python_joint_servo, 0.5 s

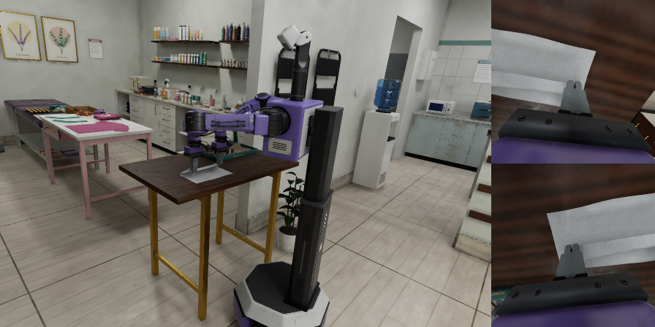R joints 96 16 67 95 -62 -80 114, 456 -6 56, 0 0 -100, 25 97 0, 2. L joints 90 43 74 100 -67 -88 68, 502 171 55, 0 0 -100, 25 97 0, 2. Torso joints 772. Base. Camera -396 1362 579, 43 -85 -31, -88 -47 7
right.servo_j([1.682, 0.286, 1.162, 1.661, -1.088, -1.403, 1.991])
right.gripper.move(0.002)
left.servo_j([1.564, 0.752, 1.290, 1.737, -1.177, -1.538, 1.189])
left.gripper.move(0.002)
torso.move(0.772)
base.move(0.000, 0.000, 0.000)

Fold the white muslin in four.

right.servo_j([1.664, 0.264, 1.125, 1.730, -1.162, -1.346, 2.072])
right.gripper.move(0.000)
left.servo_j([1.520, 0.822, 1.277, 1.848, -1.265, -1.503, 1.233])
left.gripper.move(0.000)
